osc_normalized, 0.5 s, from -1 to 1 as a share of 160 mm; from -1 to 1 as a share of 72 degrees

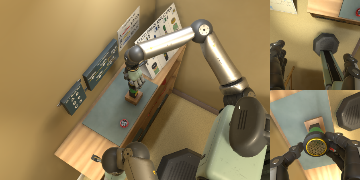R 583 -201 198, 0 -1 -100, -95 30 0, 53, tips 0 -33 144, 23 30 146, 0 38 147, -23 30 146. L 409 261 346, 0 0 -100, 0 -100 0, 126, tips 0 76 145, 23 -74 147, 0 -74 147, -23 -74 147. Base. Camera 300 349 1234, 21 -43 -88, -90 -44 0

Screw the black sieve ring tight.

[-0.010, -0.011, -0.002, 0.000, -0.006, -0.760, 0.39, 0.000, 0.000, 0.000, 0.000, 0.000, 0.000, 0.000, 0.000, 0.000, 0.000, -0.003, 0.006, 0.000, 0.000, 0.000, 0.000, 0.000, 0.000, -1.00, 0.000, 0.000, 0.000, 0.000, 0.000, 0.000, 0.000, 0.000, 0.000, 0.000, 0.000, 0.000, 0.000, 0.000, 0.000]
